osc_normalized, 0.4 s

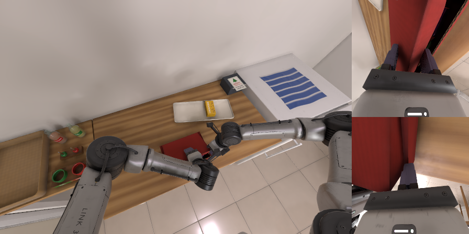R 325 -265 81, -4 28 -96, 18 -94 -28, 0. L 339 -148 108, 62 -1 -79, -79 1 -62, 53. Base. Camera 221 -25 763, 45 -19 -87, -38 -92 0

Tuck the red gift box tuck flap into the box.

[0.000, -0.004, 0.005, 0.000, 0.000, 0.000, 0.99, -0.004, -0.003, -0.015, 0.012, 0.199, 0.001, -0.06, 0.000, 0.000, 0.000]
